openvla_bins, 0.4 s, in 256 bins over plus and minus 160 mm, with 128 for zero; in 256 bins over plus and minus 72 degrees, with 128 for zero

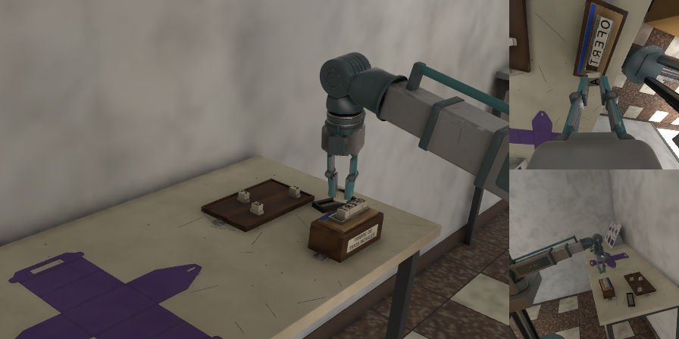R 165 37 1309, 2 90 43, 92 15 -35, 19. Base. Camera 659, 8 -92 -38

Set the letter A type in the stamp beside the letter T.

126 147 136 127 140 133 35 128 128 128
